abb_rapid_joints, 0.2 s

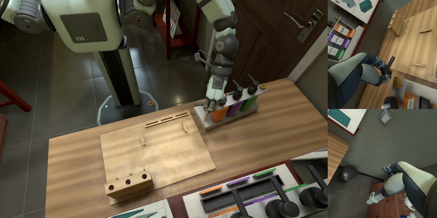R joints 169 36 41 88 78 -27 -37, 475 -329 1239, 1 1 -100, 96 -29 0, 81, tips 13 -10 103, 18 89 104, 3 90 105, -11 90 102. L joints 155 27 -44 105 -36 -19 -50, 448 446 976, 0 0 -100, -95 31 0, 15, tips 13 -25 104, 21 -52 105, 5 -53 105, -8 -36 47. Torso joints 697. Base. Camera 812 277 1536, -54 1 -84, 7 100 -3
T_ROB_R: MoveAbsJ [169.3,36.5,40.6,88.1,78.2,-26.6,-37.5], vmax, fine, tool0;
T_ROB_R: g_MoveTo 80.6;
T_ROB_R: Set_thumb [12.6,-10.4,103.3];
T_ROB_R: Set_index [17.7,89.0,104.3];
T_ROB_R: Set_middle [3.3,89.6,105.3];
T_ROB_R: Set_ring [-10.5,89.9,102.2];
T_ROB_L: MoveAbsJ [155.1,26.7,-43.9,104.9,-36.2,-19.4,-49.9], vmax, fine, tool0;
T_ROB_L: g_MoveTo 14.8;
T_ROB_L: Set_thumb [12.7,-25.3,103.9];
T_ROB_L: Set_index [20.5,-52.2,105.3];
T_ROB_L: Set_middle [5.4,-53.3,105.1];
T_ROB_L: Set_ring [-8.3,-36.2,46.6];
Set_torso [697.1];
Set_base [0.0,0.0,0.0];

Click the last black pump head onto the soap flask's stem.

T_ROB_L: MoveAbsJ [153.7,32.7,-44.8,94.3,-44.0,-34.1,-59.3], vmax, fine, tool0;
T_ROB_L: g_MoveTo 0.4;
T_ROB_L: Set_thumb [13.5,-37.8,100.2];
T_ROB_L: Set_index [18.6,-47.2,104.1];
T_ROB_L: Set_middle [5.2,-47.0,102.8];
T_ROB_L: Set_ring [-8.3,-36.3,46.6];
